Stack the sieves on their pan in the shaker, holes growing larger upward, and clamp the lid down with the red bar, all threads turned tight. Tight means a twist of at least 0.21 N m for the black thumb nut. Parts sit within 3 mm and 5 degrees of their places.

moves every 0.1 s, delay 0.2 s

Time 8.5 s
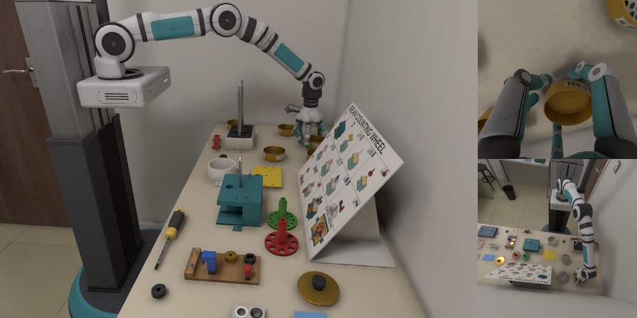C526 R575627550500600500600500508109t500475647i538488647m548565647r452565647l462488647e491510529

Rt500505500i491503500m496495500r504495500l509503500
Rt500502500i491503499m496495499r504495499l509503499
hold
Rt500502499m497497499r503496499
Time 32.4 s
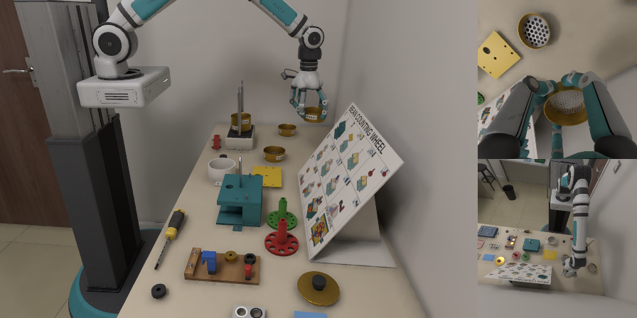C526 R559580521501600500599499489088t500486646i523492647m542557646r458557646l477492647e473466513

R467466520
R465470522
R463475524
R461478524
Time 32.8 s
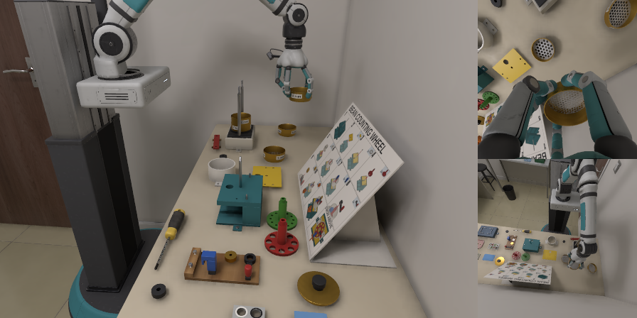C526 R547567529501600500599499489088t500486646i523492647m542557646r458557646l477492647e458454515

R460482525
R459485526
R459488526
R458490526
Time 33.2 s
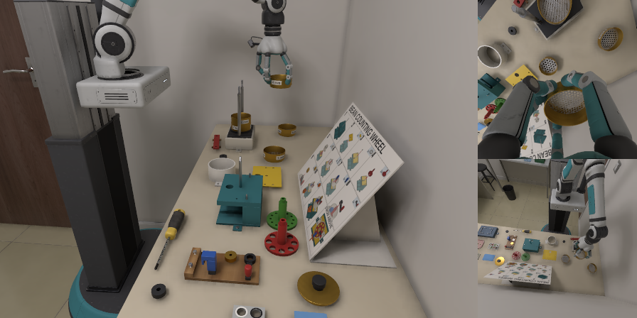C526 R529559541501600500599499489088t500486646i523492647m542557646r458557646l477492647e443445517

R458493526
R458496527
R459498526
R462499524
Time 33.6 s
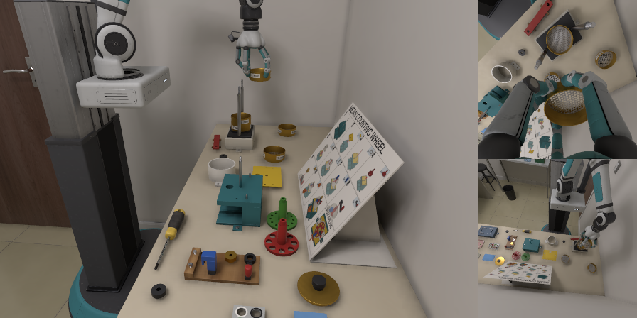C526 R511556553501600500599499489088t500486646i523492647m542557646r458557646l477492647e430440518

R470500518
R480501512
R490500505
R497499501
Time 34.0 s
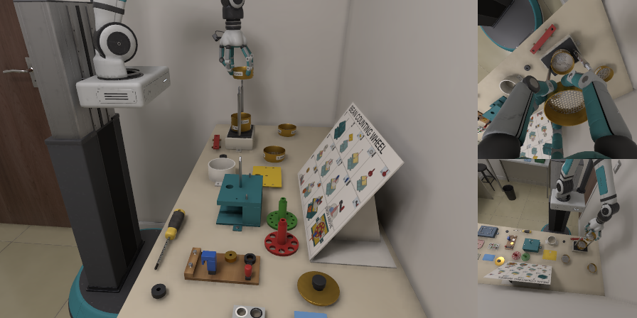C526 R497557562501600500599499489088t500486646i523492647m542557646r458557646l477492647e424439518

hold
hold
hold
R499513499
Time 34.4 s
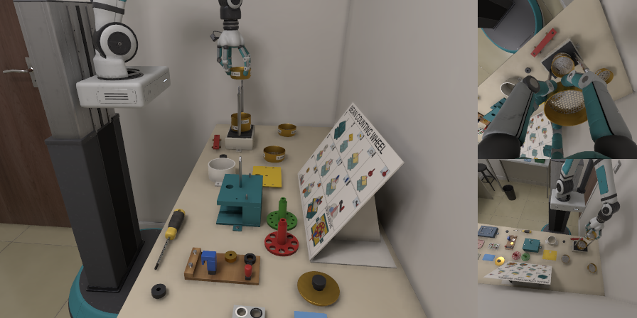C526 R497557562500600500599500489088t500486646i523492647m542557646r458557646l477492647e423439518

R499528499
R500539499
R500544499
R499547499
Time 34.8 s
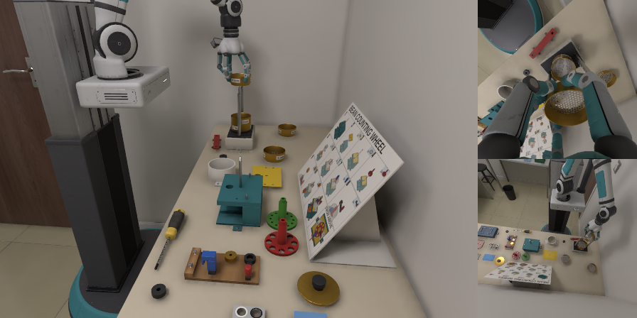C526 R497571562500600500599500489088t500486646i523492647m542557646r458557646l477492647e429441521

R499546499
R499542499
R499535499
R498523498
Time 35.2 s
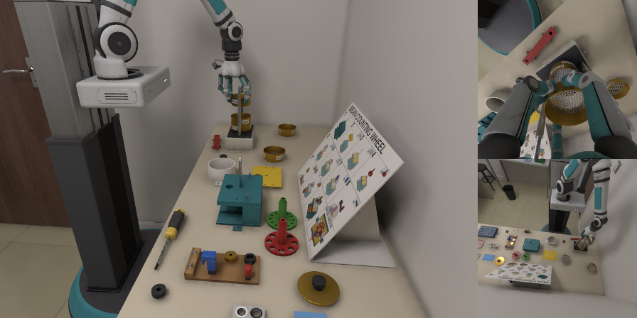C526 R497589563500600500599500489088t500486646i523492647m542557646r458557646l477492647e442447529

R498513499
R499509499
R500507499
R499504499
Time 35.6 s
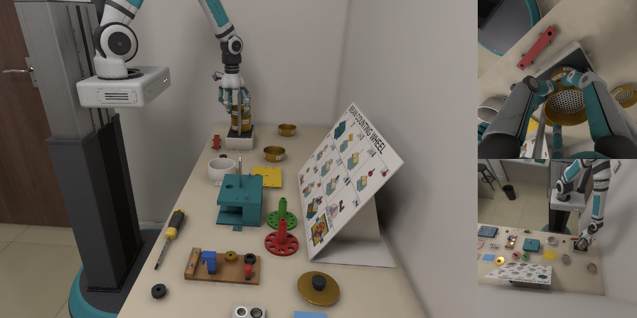C526 R497597562500600500599500489088t500486646i523492647m542557646r458557646l477492647e447450532

hold
hold
R499499499
Rt500491500i509497500m504506500r496506500l491497500
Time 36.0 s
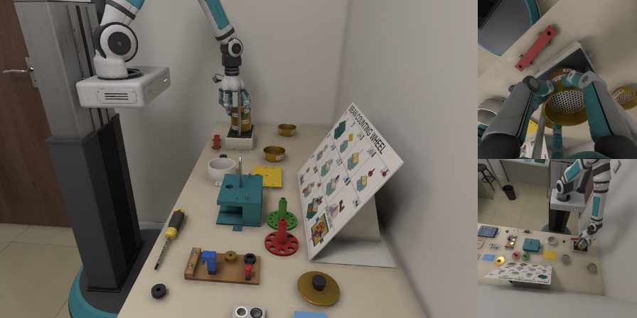C526 R497598562500600500599500489088t500486646i523492647m542557646r458557646l477492647e448451533

Rt500490498i507498499m505506500r495506500l493498499
Rt500490498i507498499m505507500r495507500l493498499
Rt500492500i509497500m504506500r496506500l491497500
Rt500496502i510497500m503505500r497505500l490497500
Rt500499502m501503500r499502500
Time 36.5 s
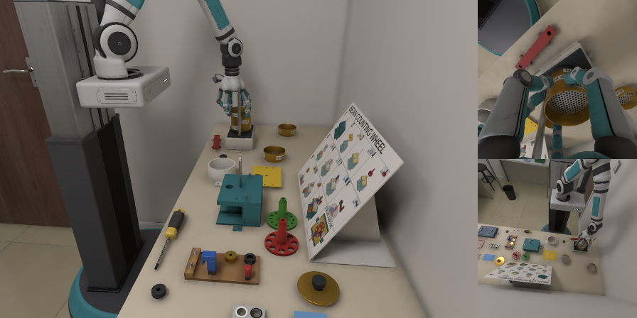C526 R497598562500600500599500489107t500475644i531490646m547564646r453564646l469490646e448451533

Rl496499500
Rt500501501
hold
hold
hold
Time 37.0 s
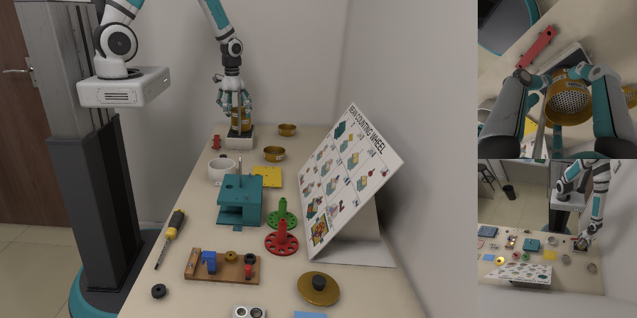C526 R497598562500600500599500489111t500474647i539487646m548567646r452566646l462488646e448451533

R499488499
R499476499
R498464499
R499455499
R500449500
